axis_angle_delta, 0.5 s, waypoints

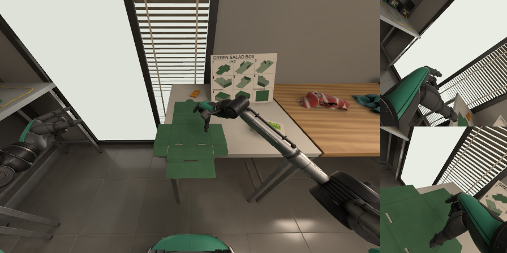R 575 -48 949, 19 22 -96, 86 44 26, 72, tips 15 -12 123, 15 105 124, 6 44 74, -10 40 66, -21 39 60. L 460 401 1071, 79 -61 -4, -61 -79 3, 72, tips 15 12 123, 15 -105 124, 6 -43 74, -10 -40 66, -21 -39 60. Base. Head 0 39. Camera 123 0 1341, 72 0 -69, 0 -100 0

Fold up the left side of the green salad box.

right position: -1.5 0.5 -0.4; rotation: -0.76 0.27 0.59 11.4; gripper: 7.2; thumb: 0.0 0.0 0.0; index: 0.0 0.0 0.1; middle: 0.0 0.0 0.0; ring: 0.1 0.0 0.1; little: 0.0 0.0 0.1
left position: 0.0 0.0 0.0; gripper: 7.2; thumb: 0.0 0.0 0.0; index: 0.0 0.0 0.1; middle: 0.0 0.0 0.0; ring: 0.0 0.0 0.0; little: 0.0 0.0 0.0
base: 0.0 0.0 0.0
